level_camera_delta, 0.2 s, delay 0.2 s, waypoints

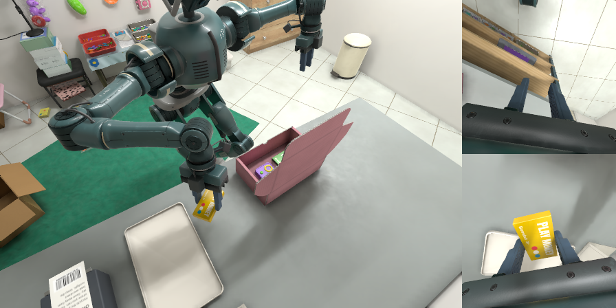R -71 566 272, 4 95 -30, 90 -16 -39, 51. L 285 510 826, 9 99 -9, 67 0 74, 35. Base. Camera 661, -1 79 61, 100 2 0

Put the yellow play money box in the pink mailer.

R539482547497468502490 L500500500500500500500 B500500500
